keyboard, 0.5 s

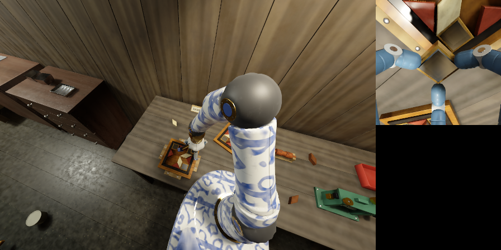R 42 711 299, 1 100 1, 2 -1 100, 42, tips 0 -29 132, 25 13 133, -25 14 132. Base. Camera 1583, 0 83 56, 100 0 0

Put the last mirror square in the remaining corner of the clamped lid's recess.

> a124 f17 s36 e3 x15
